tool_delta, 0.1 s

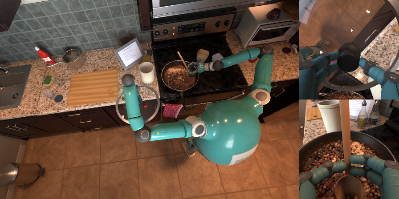R 238 1009 756, -85 46 25, 28 -1 96, 5, tips 0 -13 129, 12 9 131, -12 9 130. L -165 881 431, 1 100 0, -69 1 73, 33, tips 0 26 145, 12 -24 146, -12 -24 146. Base. Camera 1124, -7 90 43, 100 8 0

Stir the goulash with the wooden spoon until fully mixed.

R500500499500500500495t500517488i500485491m500486491 L500499497500500500485t500470488i500524491m500525489 B500500500
